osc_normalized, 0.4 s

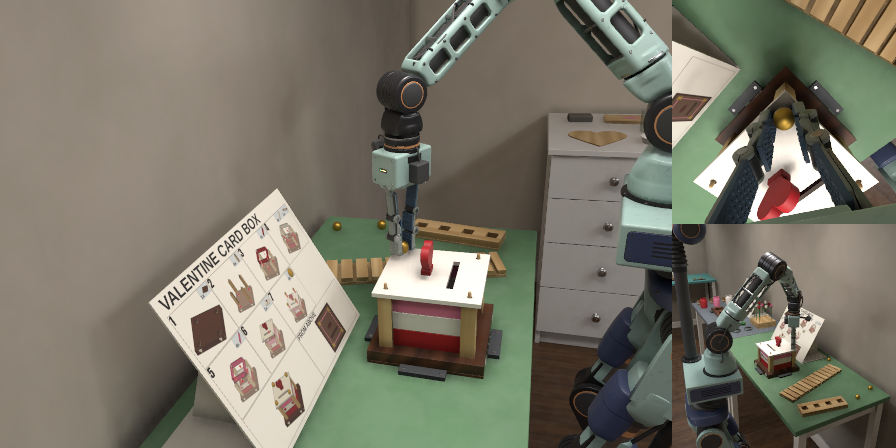R 465 227 980, 1 1 -100, -39 -92 -1, 22. Base. Camera 125 1183 1464, 41 -82 -40, -90 -42 -6

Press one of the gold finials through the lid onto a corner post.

[0.000, -0.003, 0.080, 0.000, 0.000, 0.000, 1.00, 0.000, 0.000, 0.000]
